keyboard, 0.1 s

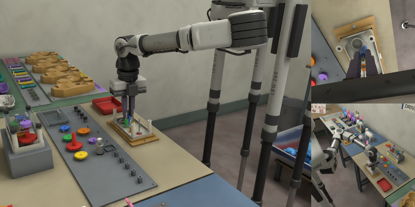R -80 411 919, 0 100 0, 89 0 45, 11. Base. Camera 457, 1 38 93, 100 -3 0

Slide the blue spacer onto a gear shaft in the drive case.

> z10
